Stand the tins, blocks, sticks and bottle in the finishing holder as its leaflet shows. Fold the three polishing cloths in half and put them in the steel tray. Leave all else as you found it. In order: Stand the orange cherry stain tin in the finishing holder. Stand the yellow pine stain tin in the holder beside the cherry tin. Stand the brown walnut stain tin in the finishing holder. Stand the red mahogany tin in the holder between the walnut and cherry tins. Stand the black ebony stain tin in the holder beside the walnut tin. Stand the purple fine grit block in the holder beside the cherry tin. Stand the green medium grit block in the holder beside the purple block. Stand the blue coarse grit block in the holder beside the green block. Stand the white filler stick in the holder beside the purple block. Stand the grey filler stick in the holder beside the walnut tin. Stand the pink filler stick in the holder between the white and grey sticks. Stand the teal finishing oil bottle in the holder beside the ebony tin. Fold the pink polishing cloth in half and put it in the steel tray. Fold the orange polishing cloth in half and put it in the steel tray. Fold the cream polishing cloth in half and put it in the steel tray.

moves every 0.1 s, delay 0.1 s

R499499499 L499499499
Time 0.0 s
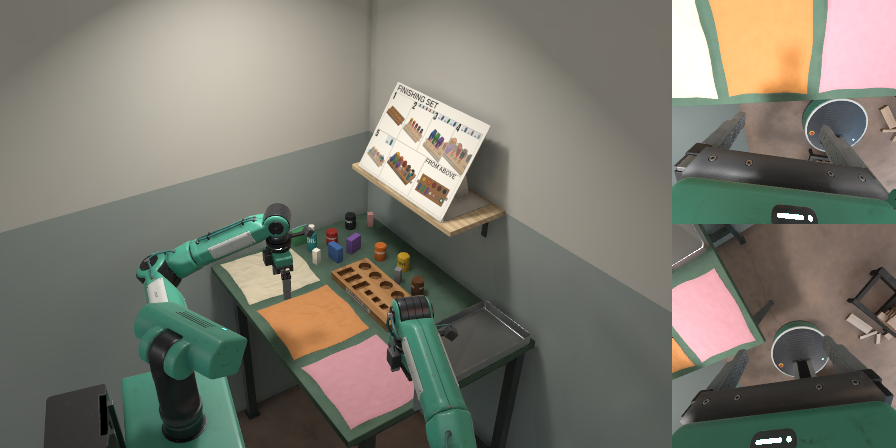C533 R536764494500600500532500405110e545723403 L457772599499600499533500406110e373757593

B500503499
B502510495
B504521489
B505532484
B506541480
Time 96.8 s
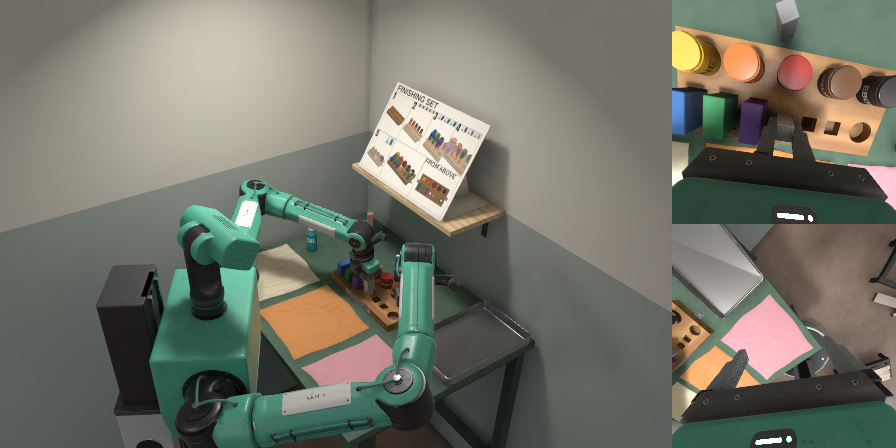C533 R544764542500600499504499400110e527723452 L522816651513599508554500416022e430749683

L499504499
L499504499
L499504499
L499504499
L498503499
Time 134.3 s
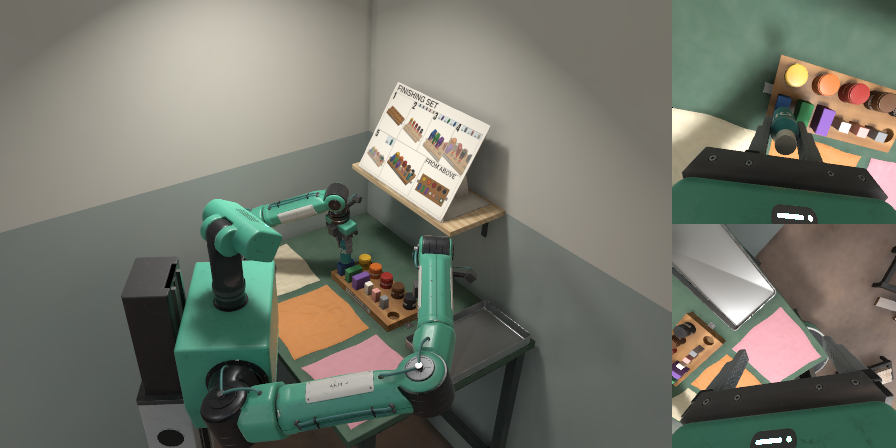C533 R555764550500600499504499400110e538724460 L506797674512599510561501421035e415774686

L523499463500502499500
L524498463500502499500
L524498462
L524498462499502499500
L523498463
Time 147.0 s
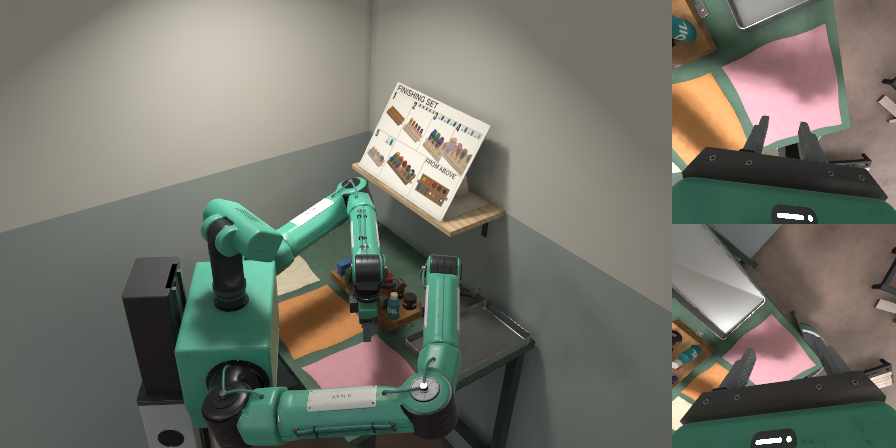C533 R560773540500600500504500400086e539729451 L516789563500600501504501400044e511733655

R510523476500500500490 L498508454499500500500
R510523476 L499508454
R510523477500500500491 L499508454
R510522477 L498508454
R509522477500500499492 L498508455
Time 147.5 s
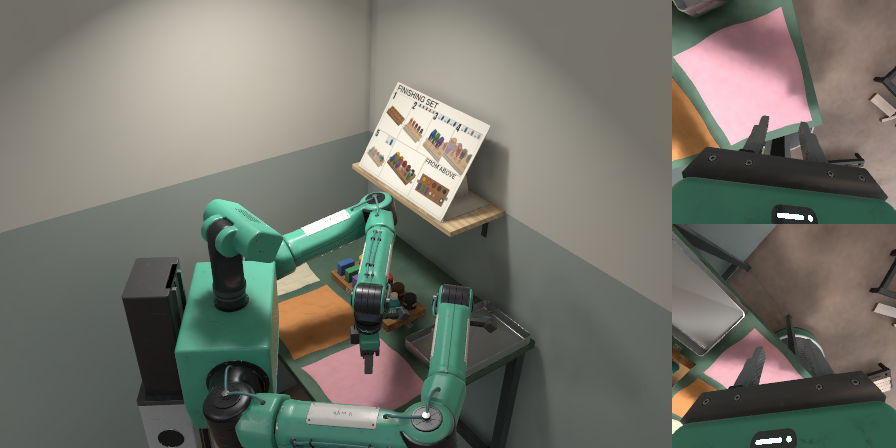C533 R566787527500600500504500400057e537739438 L516794536500600500504500400044e529733625

R509520478500500499500 L498507458e513500456
R508518481500500500497 L498506463
R506514486 L499505472
R504509491 L499503482
R501504497 L499501492
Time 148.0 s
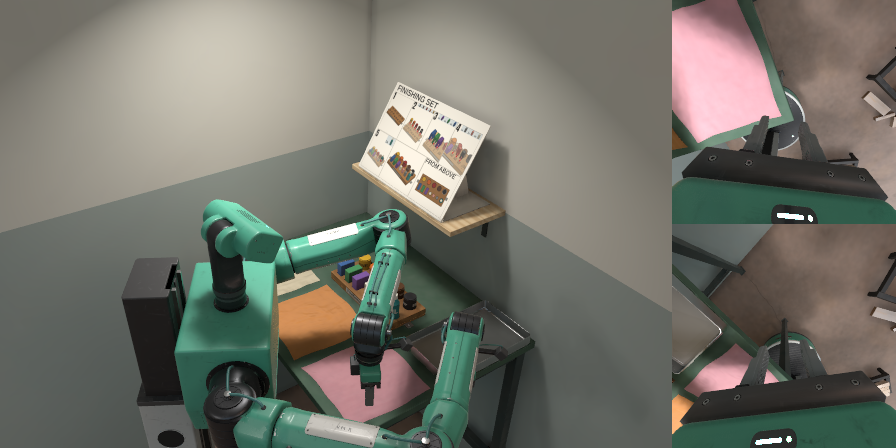C533 R570797517500600500504500400046e536743432 L515797518500600501504501400044e533733608

hold
hold
hold
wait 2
R499498500
L498500501
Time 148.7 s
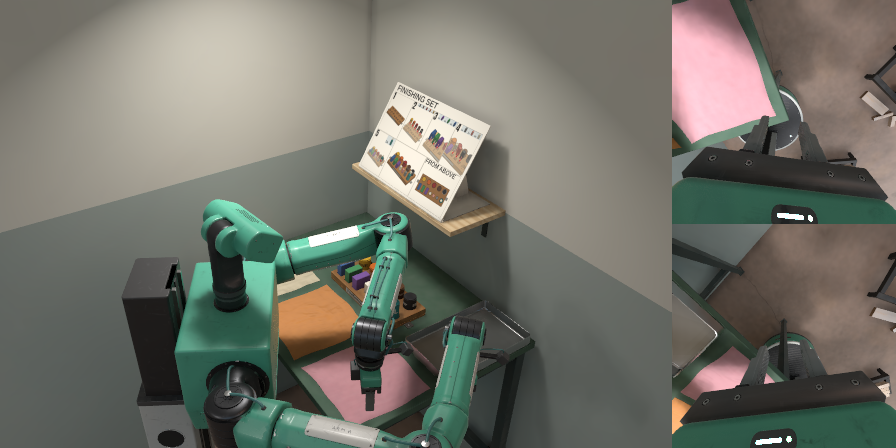C533 R571798516500600500504500400046e536744431 L515798516500600500504500400044e534733606

R498498501
L499500501
hold
hold
B499500503
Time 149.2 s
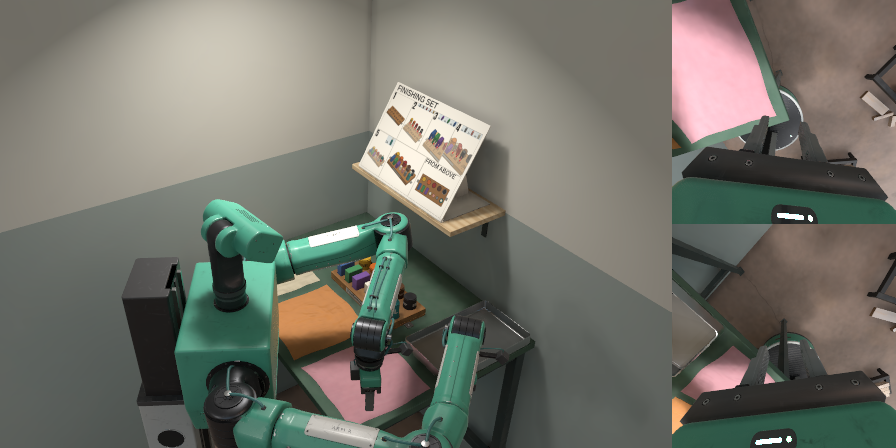C533 R571798516500600500504500400046e536744431 L515798516500600500504500400044e534733606

B497498513
B493496528
B489493542
B486492554
B484490564
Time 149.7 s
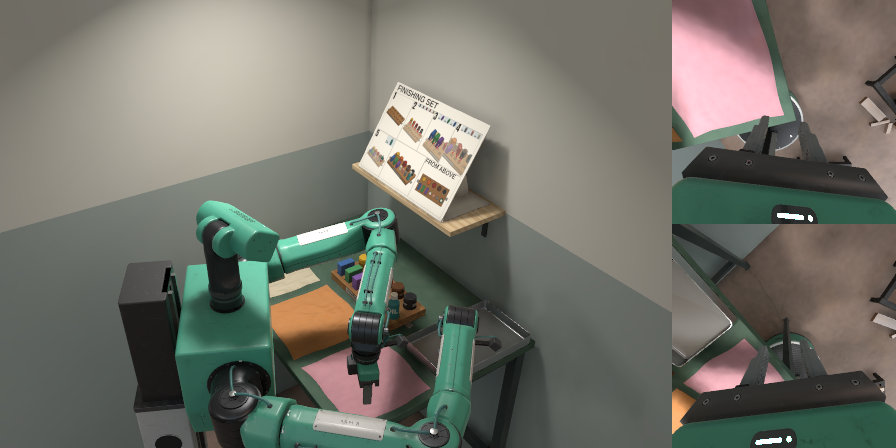C533 R568798528500600500513500401046e540744438 L513798522500600500514500401044e525733612

B482489571
B481488575
B482489574
L499499500 B482489571
B484490565
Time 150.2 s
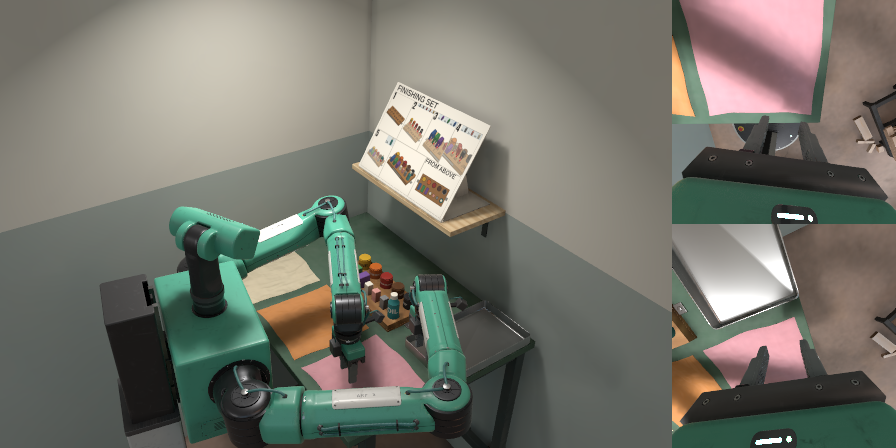C533 R554798559500600500539500408046e550744464 L502798540500600500539500408044e491733629

B486491557
B489493545
B492496531
B496498516
hold
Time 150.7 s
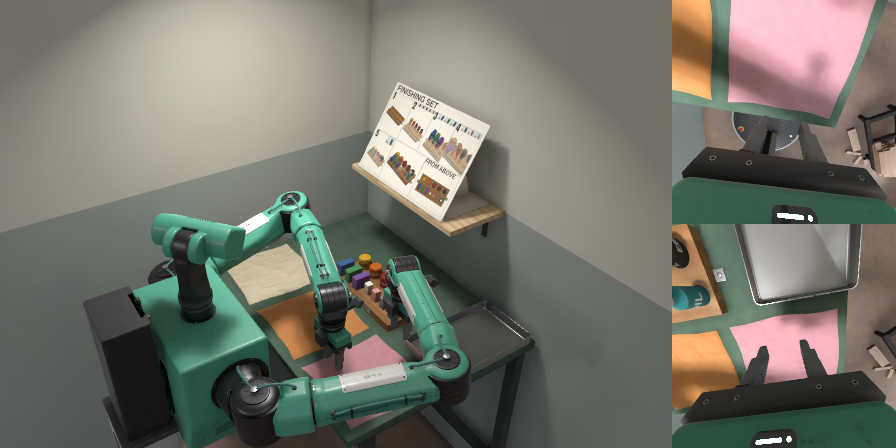C533 R541798577500600500554500416046e553744485 L493798549500600500554500416044e464733636

hold
hold
hold
R498500500 L498500500
R499507500 L499507500
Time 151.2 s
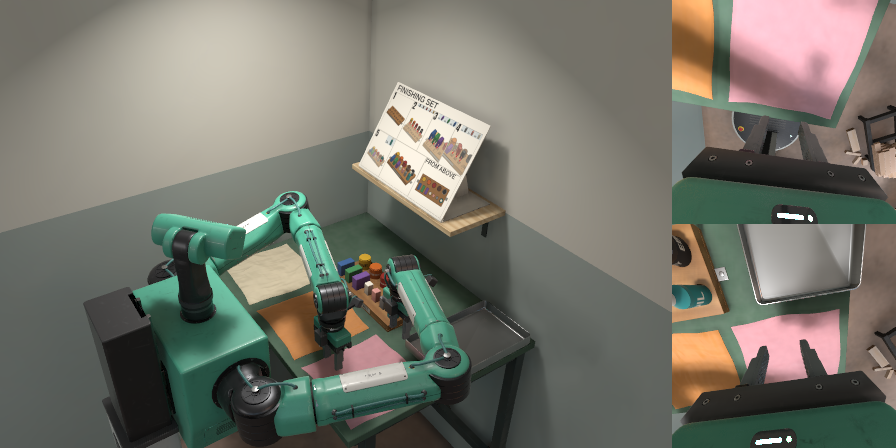C533 R541798577500600500554500416046e554744486 L493798549500600500554500416044e463733636

R499515500 L499515500500501500503
R500524500500501500500 L499524500
R499530499 L498530500
R499533499500501500500 L498533500500501500500
R500532499500501500500 L499532500
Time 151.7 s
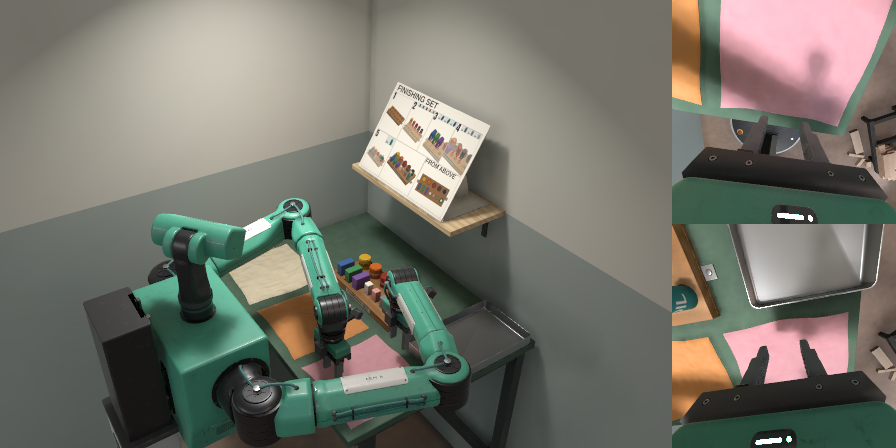C533 R541809577500600500553500415046e554749486 L493810549500600500554500416047e464739636

R500533500 L499532500500501499500
R499532500500501500500 L498531500500501499500
R499523500 L498523500e501512500
R499514499500501499500 L499515500500501500500
R499506500
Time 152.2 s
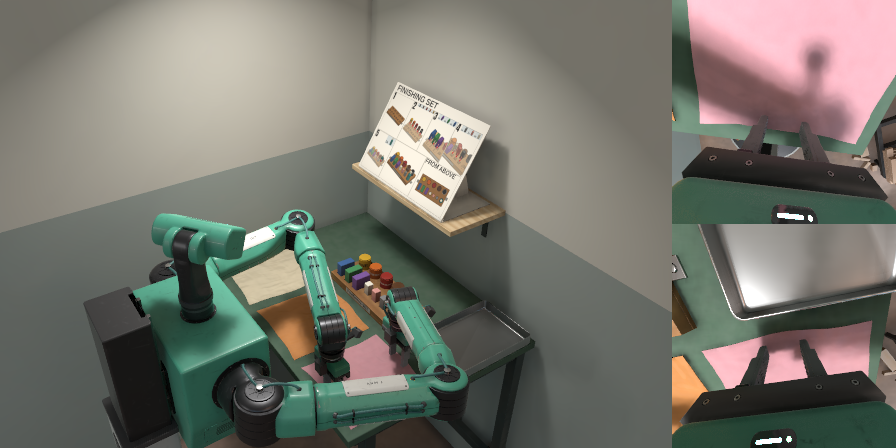C533 R541825577500600500552500414046e554758486 L493825549500600500552500414047e466749635

hold
R499499500 L499499499
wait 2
R499500500 L499500500
R499501500 L499501500
R499503500 L499502500
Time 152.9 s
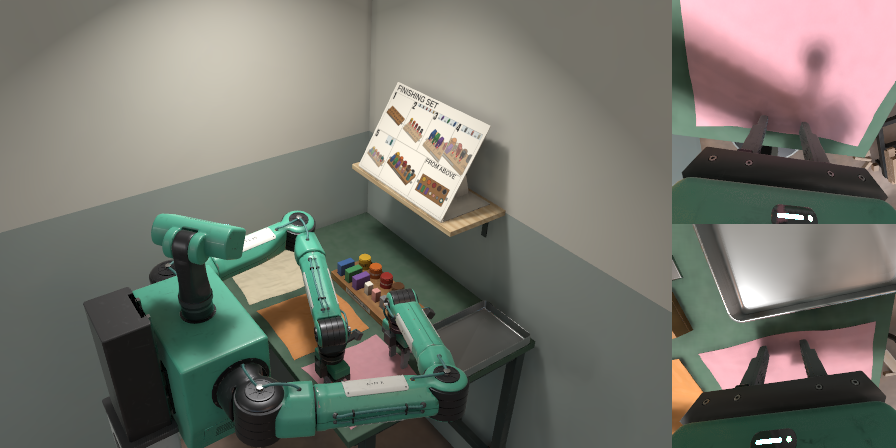C533 R541826577500600500552500414046e554758487 L493826549500600500551500414047e466750635

R499503500 L499502500
R499502500 L499502500
R499501500 L499502500
R499502500 L499502500
L499502500
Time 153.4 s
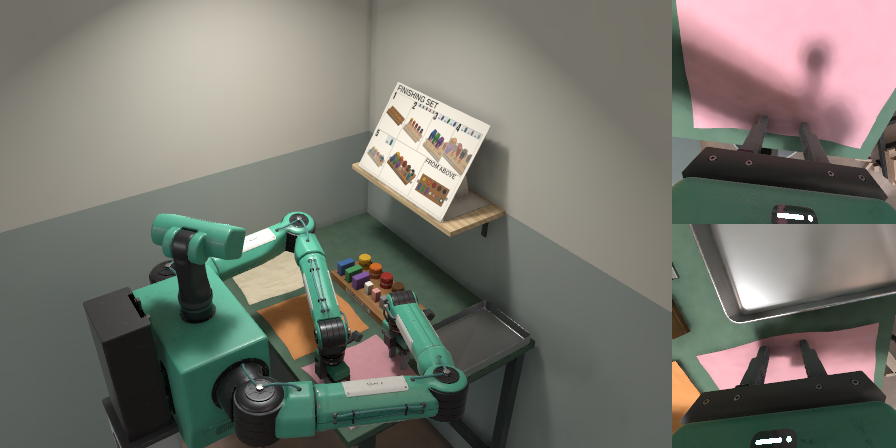C533 R541827577500600500552500414046e553759487 L492827549500600500551500414047e466751635

L499502500
L499503500
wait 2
R499502500500500501495 L499502500500500500494
hold
R499502499500500500500
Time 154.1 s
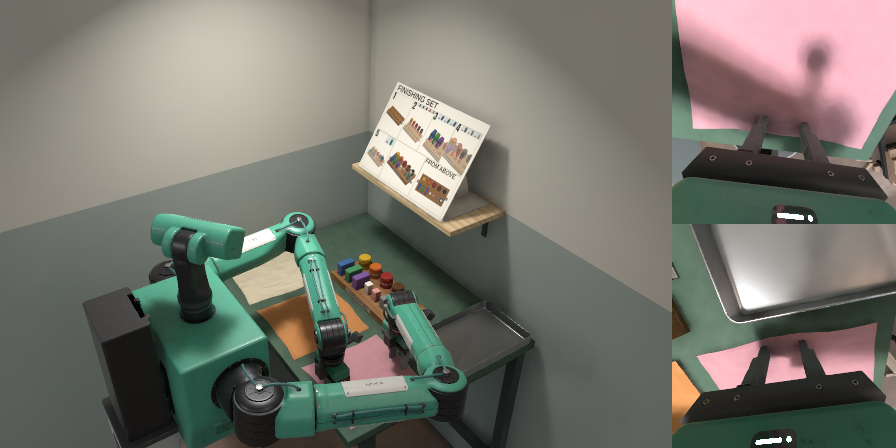C533 R541827577500600500551500414042e553759487 L492828549500600500551500414042e466751635

hold
R499502500500500500493 L499502500500500500493
hold
L499501500
hold
R499501500500500500493 L499502500500500500493
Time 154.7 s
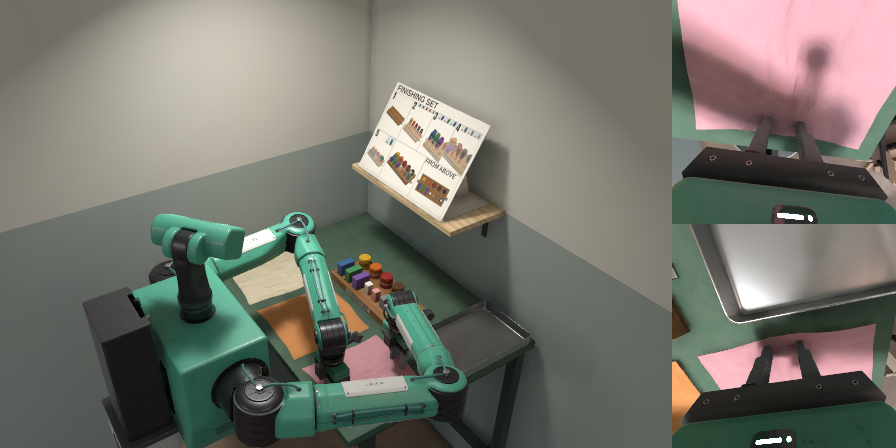C533 R541827577500600500551500414035e554759487 L492828549500600500551500414035e466751635

hold
R499502500
hold
R499502500500500500494 L499502500500500499494
hold
hold
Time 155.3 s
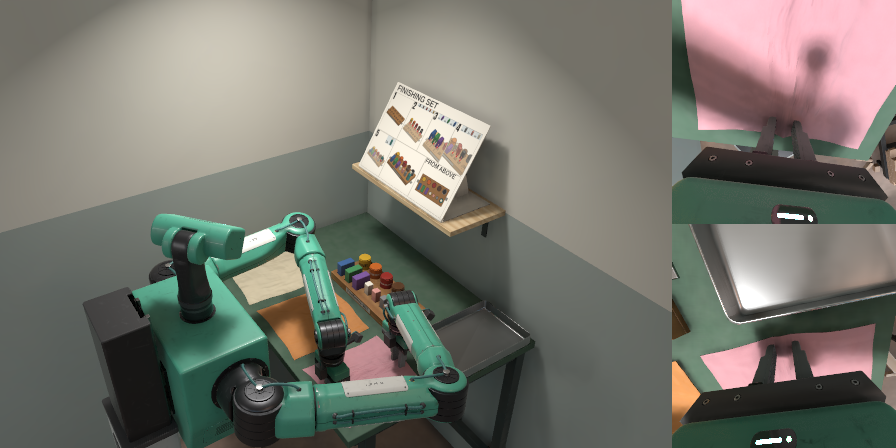C533 R541827577501600500551500414024e553759487 L492828549500600500551500414024e466751635

hold
R499502499500500501493 L499502500500500500493
hold
R499502500500500500500
hold
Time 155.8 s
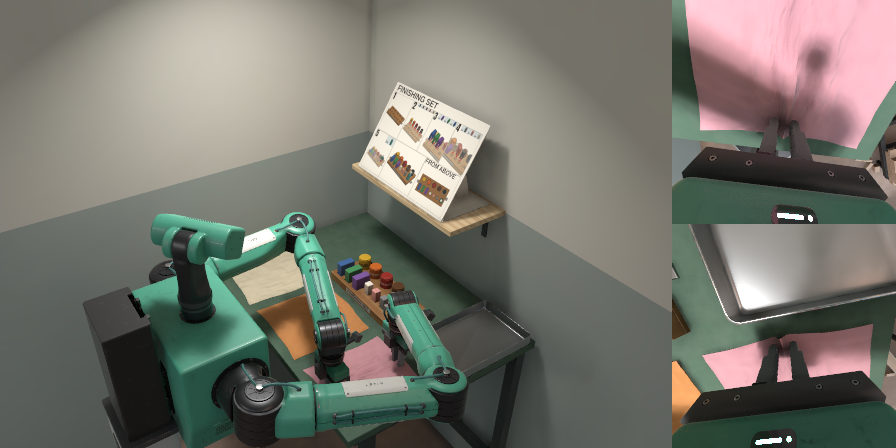C533 R541827577500600500551500414017e554759487 L492828549500600500551500414017e466751635

R499502500500500500491 L500501500500500500491
hold
L499502500499500500503
R498502500
R498502500500500500495 L499502501500500500495
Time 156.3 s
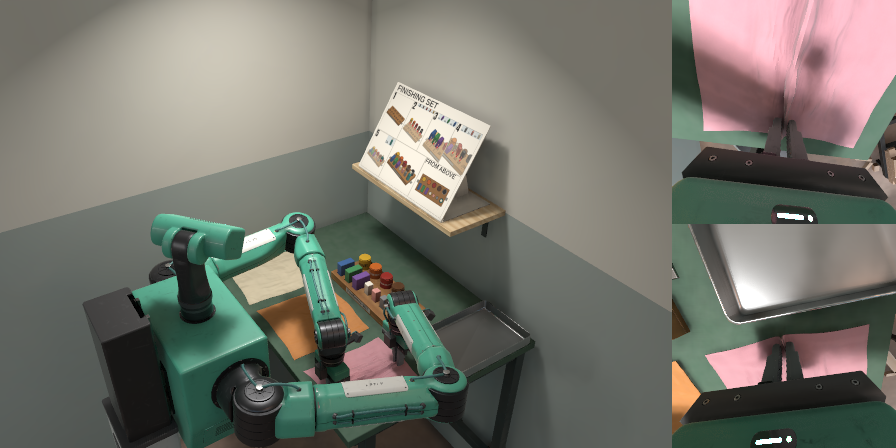C533 R541827577500600500551500414007e554759487 L492828549500600500551500414009e466751635

L499502501500500500495
hold
hold
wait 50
R499498500 L499497500
R499492500 L499491500
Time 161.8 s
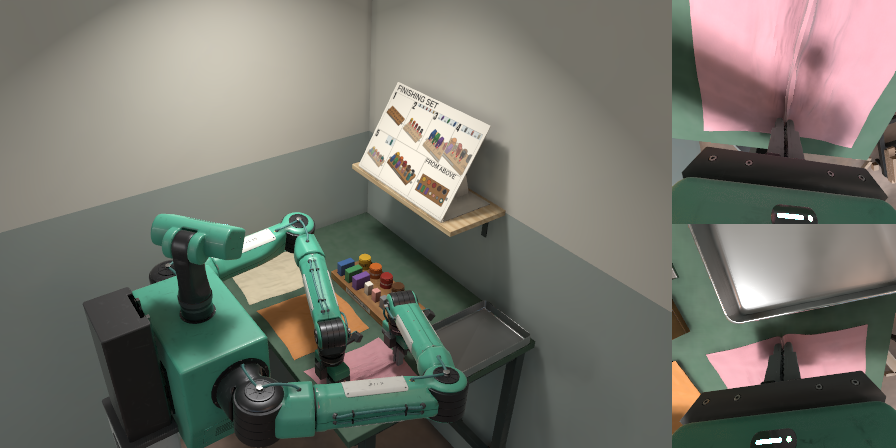C533 R541827577500600500551500414002e554759487 L492828549500600499551500414003e466751635

R499485500 L499484500
R498479500 L498480500
R498478500 L498478500
R499478500 L499478500
R500478500 L500478500
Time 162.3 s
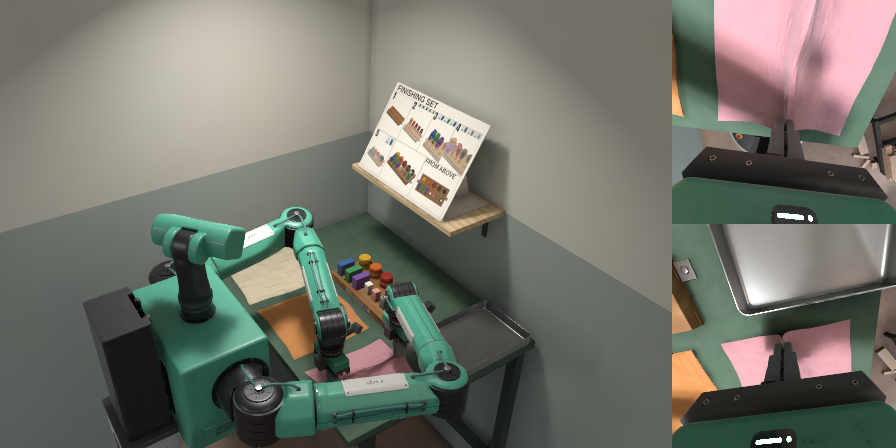C533 R541817577500600500551500414002e554754486 L492818549500600500551500414002e465745636

R499479500 L499479500
R499479500 L499479500
R499478500 L499478500
R499479500 L499479500
R499479500 L499479500e497486501
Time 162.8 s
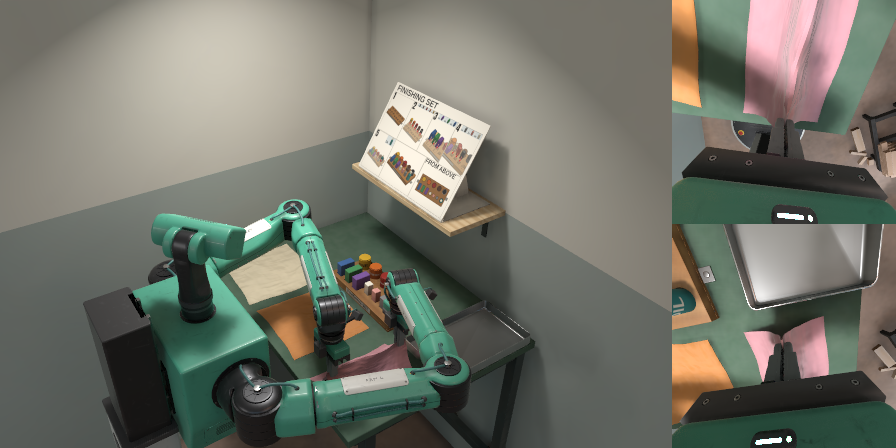C533 R541808577500600500551500414002e554750486 L493807549500600500551500414002e464741636

R499479500 L499479500
R499478500 L499478499
R499478500 L499479499
R499479500 L499479500
R499480500 L499480500
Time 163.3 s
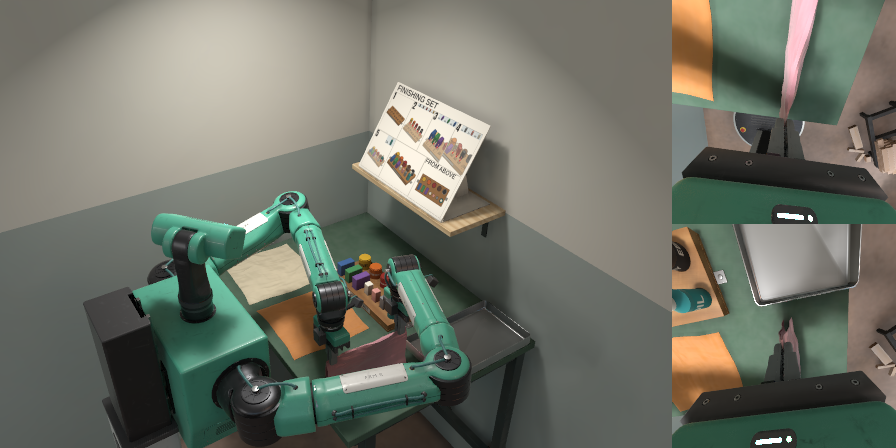C533 R541797577500600500551500414002e554745486 L493796549500600500551500414002e463734636

R499482500 L499482500
R499487500 L499486500
R499491499 L498491500
R499495500 L499495500
L499498500
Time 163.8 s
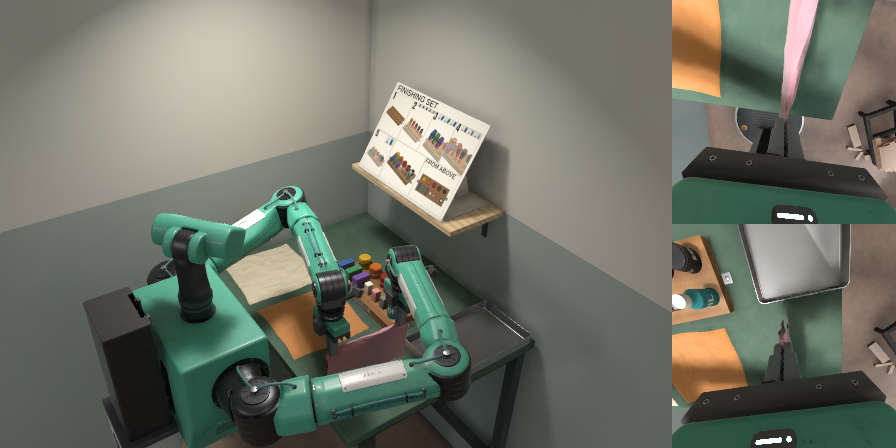C533 R541789577500600500551500414002e553741486 L493789549500600500551500414002e462729636

R499499500
hold
hold
hold
hold
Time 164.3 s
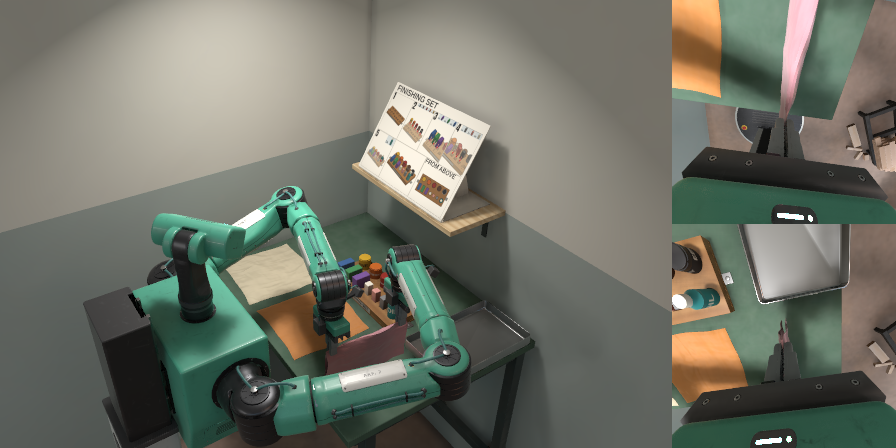C533 R541789577500600500551500414002e553741486 L493789549500600500551500414002e462729636

hold
hold
hold
hold
hold
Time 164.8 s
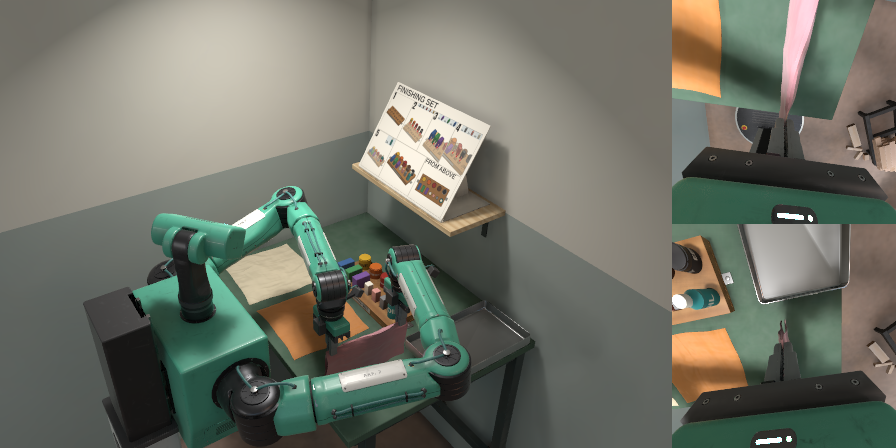C533 R541789577500600500551500414002e553741486 L493789549500600500551500414002e462729636

hold
hold
hold
hold
hold
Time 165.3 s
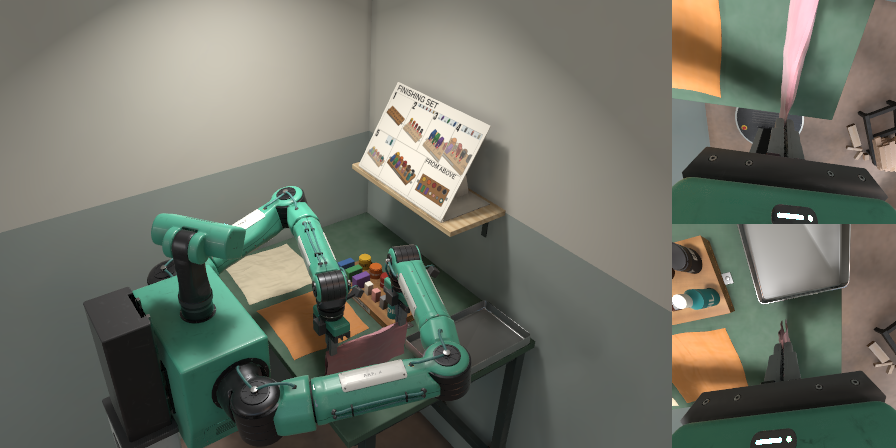C533 R541789577500600500551500414002e553741486 L493789549500600500551500414002e462729636

hold
R505499499 L506499498500499499500
R513498498500499500500 L514499497498499498500
R522497496499499499500 L523498495497499498500
R527497496499499499500 L528497494496499497500
R529497495 L530497494496499497500
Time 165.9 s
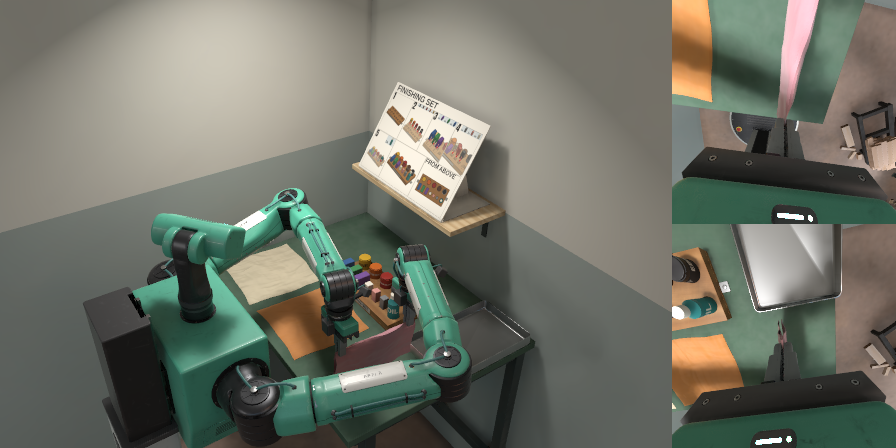C533 R548789576500600499552499415002e553741485 L500789547502600497552496415002e463730635

R529497495499499499500 L530497494495499497500
R529496495 L531498494495499497500
R528496496499499499500 L530498494495499496500
R529497495 L530497494496499496500e506504493
R529497495499499499500 L530496494496499496500
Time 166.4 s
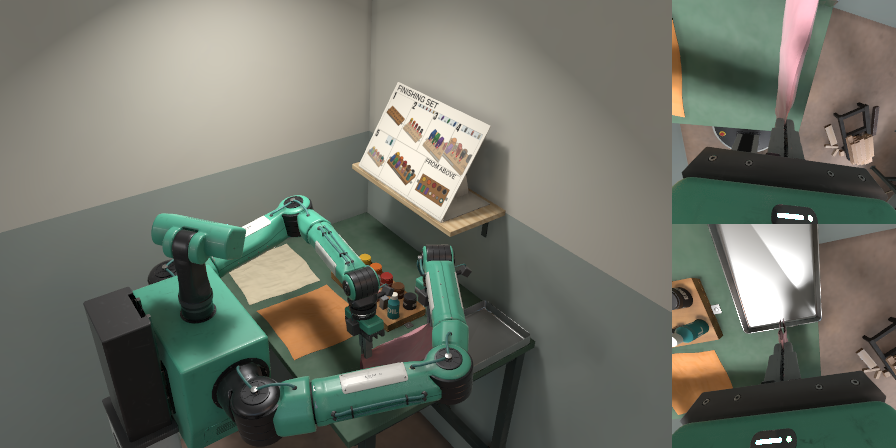C533 R566787573501600498554497416002e554741483 L519788544508599488554485417002e467734631

R529497495 L530497494496499497500
R529497496499498499500 L530497494495499497500
R529497496 L531497494495499496500
R528496496500499498500 L530497494495499496500
R528496496500499498500 L530497494495499497500
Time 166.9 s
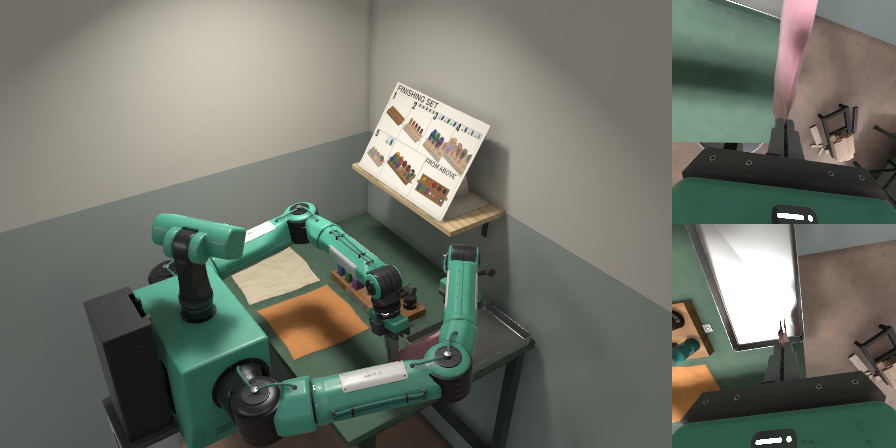C533 R581786571502600496556496417002e553741484 L534787541513597481554476419002e471737627

R529496496499499499500 L530497494496499497500
R529497496499499499500 L530497494496499496500
R528497496499499499500 L529496494495499496500e507505488
R526497496499499499500 L527496495495499497500
R523496496 L524497496496499497500
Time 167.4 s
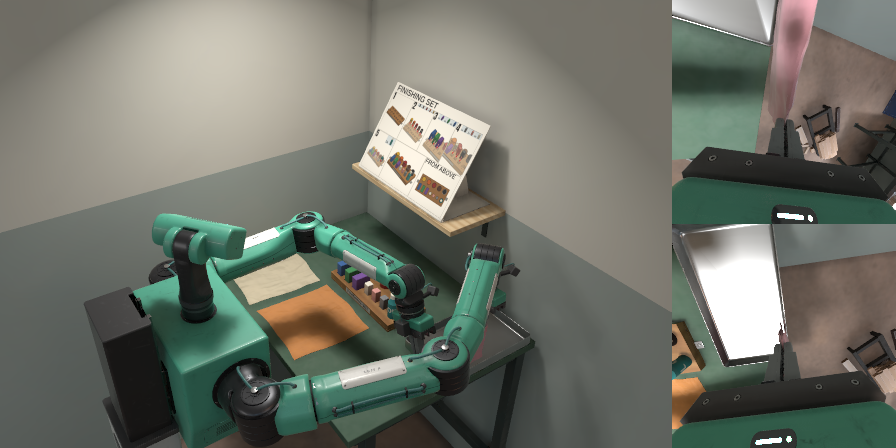C533 R597785569503600495557494418002e553740489 L551786538519594473554467422002e475741620

R517497497 L518498497
R510498498500499499500 L511498498498499498500
R504498499 L505498499
hold
hold
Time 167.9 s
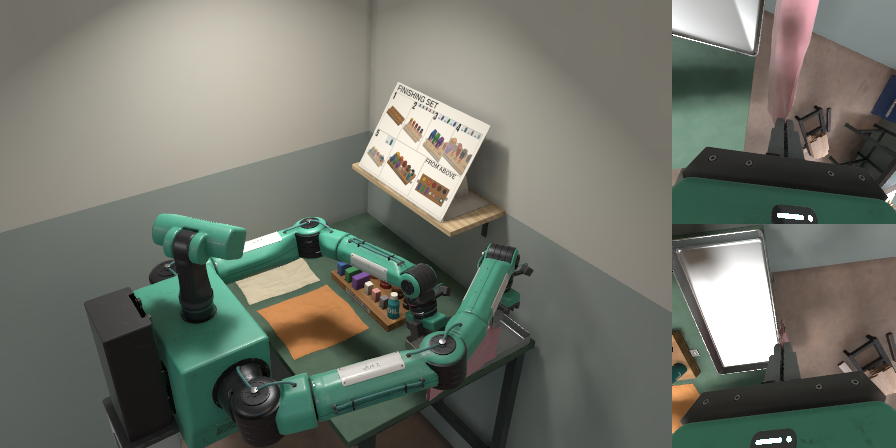C533 R604784568504600495558494419002e552739492 L558785537521593469554463424002e477743616

hold
hold
hold
R498499501
hold
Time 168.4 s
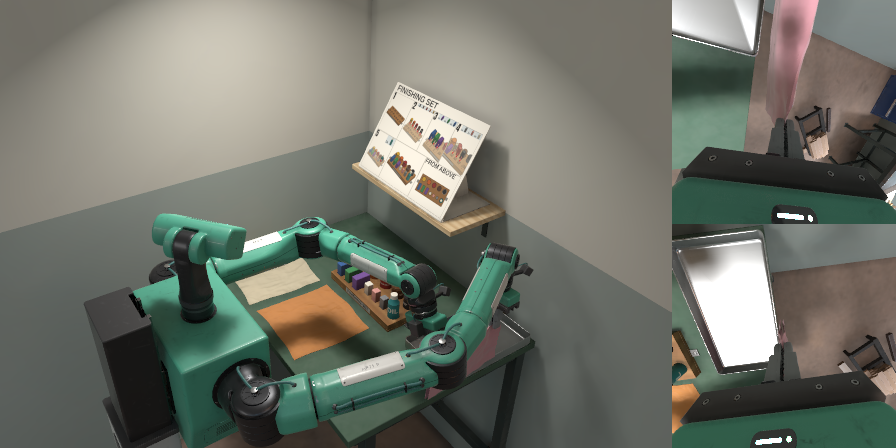C533 R604784568504600495558494419002e552739492 L558785537522593470554463424002e477743616

hold
R498499500
hold
hold
hold
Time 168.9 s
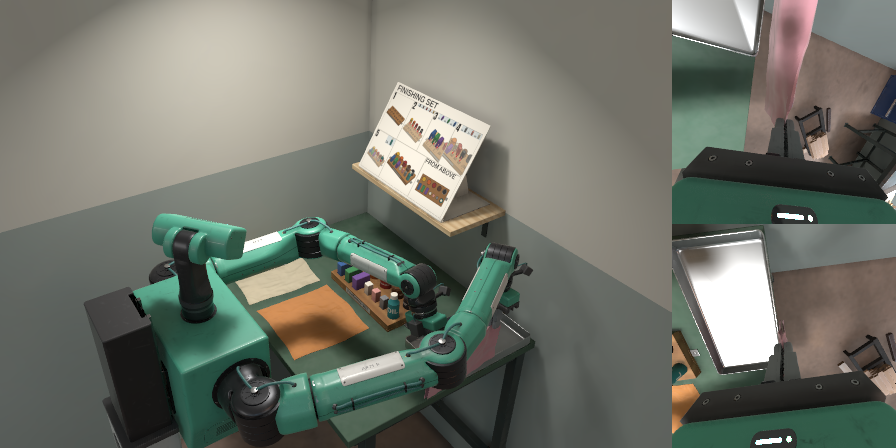C533 R604784568504600495558494419002e552739493 L558785537522593470554463424002e477743616

hold
B502501500
B509504499
B520510497
R500500502499500500500 B531515495
